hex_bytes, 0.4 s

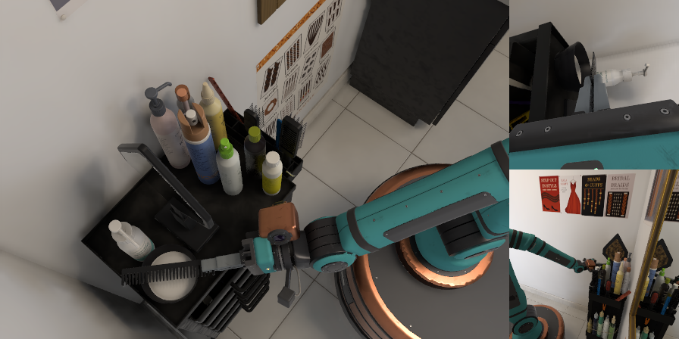R -102 855 149, -98 11 -15, -11 -99 -1, 3. Camera 1765, -2 93 37, 100 2 0

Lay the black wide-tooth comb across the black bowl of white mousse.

7FD78080F7DE7FD7FDDE4
